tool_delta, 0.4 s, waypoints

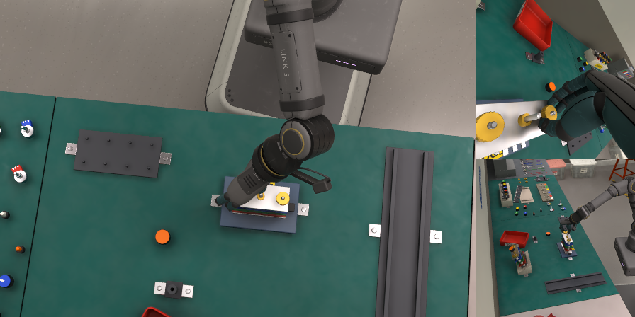R -7 1231 199, -10 99 8, -81 -3 -58, 21, tips 13 25 104, 17 58 106, 2 58 106. Base. Camera 1344, -1 98 21, 100 1 0

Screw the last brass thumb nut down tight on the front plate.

R499500500493502444516t499491501i500507499m501505499
